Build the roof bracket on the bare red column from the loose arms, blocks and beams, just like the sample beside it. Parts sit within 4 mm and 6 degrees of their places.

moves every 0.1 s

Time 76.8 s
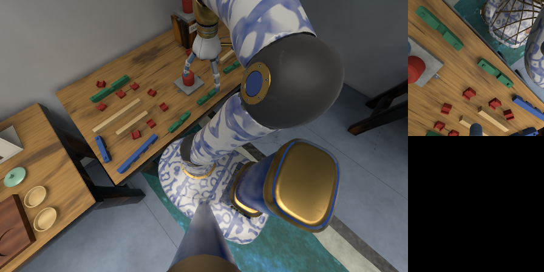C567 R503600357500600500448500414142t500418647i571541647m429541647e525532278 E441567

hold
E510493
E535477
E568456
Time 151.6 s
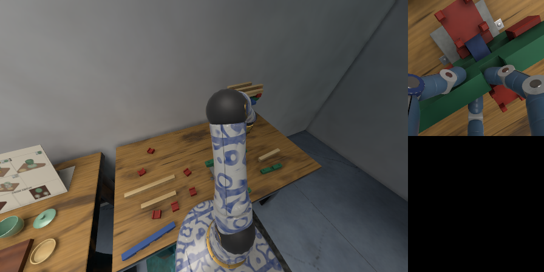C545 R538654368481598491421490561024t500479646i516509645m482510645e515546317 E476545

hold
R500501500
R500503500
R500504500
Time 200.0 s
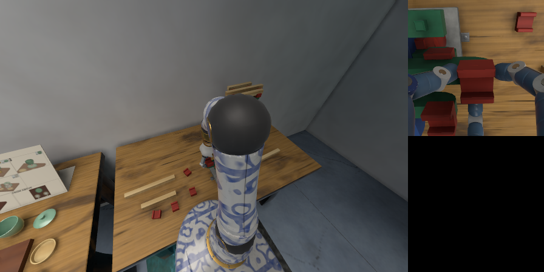C545 R507650354500600501401500514040t500471646i525515646m478512646e515536292 E476545

R500499500t500498500i502501500m498501500
Rt500497500i503501500m497502500
R500492500t500492500i508504500m491505500
R500481500t500488501i511506501m487508501
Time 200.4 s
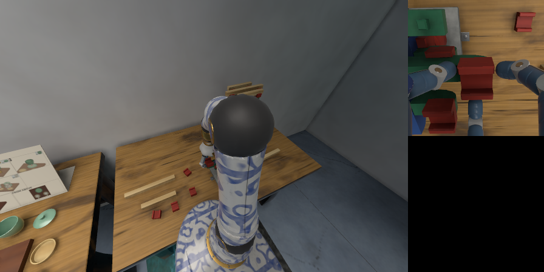C545 R507648354500600501401500514052t500465646i531517646m472515646e516535291 E476545

R496468502500499500500i508505501
R488458505499498500500t500494500i505503500
R475468510499496500500m497502500
R460494515500493500500
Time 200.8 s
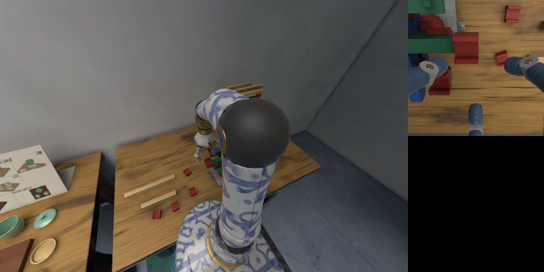C545 R500634357500600501400500510070t500457647i537521646m463521647e518534286 E476545

R453521518500491500500
R455537517500490500500e459515532
R463546514500489500500e460518532
R469553512500489500500
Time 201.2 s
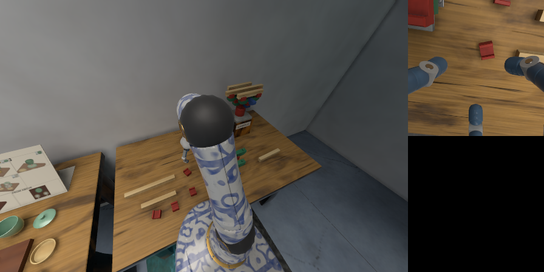C545 R484648363501600500400501497070t500457647i537521646m463521647e503540299 E476545

R477558509500489501500
R484560506501489501500
R490557503501491501500
R494553502501492501500
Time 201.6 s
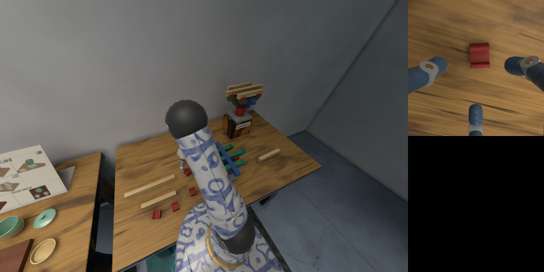C545 R476675366501600499402501481070t500457647i537522646m463521647e492550313 E476545

R497544501501494501500
R500533500501496501500
R500520499
R501509500
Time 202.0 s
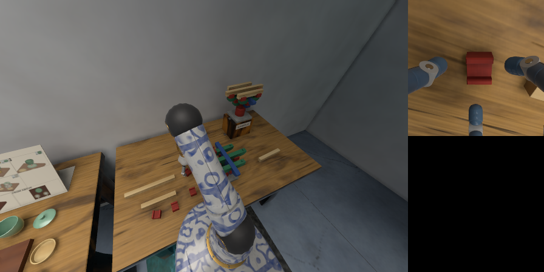C545 R475687366500600500403500476070t500457647i537522646m463521647e489557321 E476545

hold
hold
hold
R497509500t500506500i495497500m505498500
R494519499t500511500i491495500m510495500e488514508
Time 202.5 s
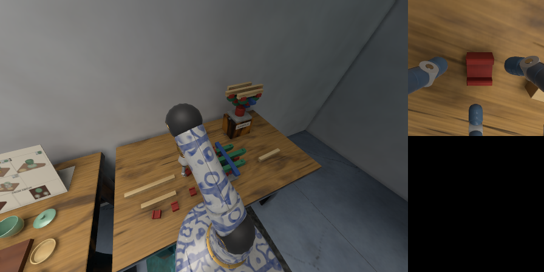C545 R475689366500600500403500476068t500458647i537521646m464521647e488559323 E476545

R495524500t500512500i490494500m510494500e488517510
R498523500t500512500i490494500m510494500e493516511
R500515500t500501500i499499500m501499500e498510508
Rt500505498i494497498m506497498e500504504
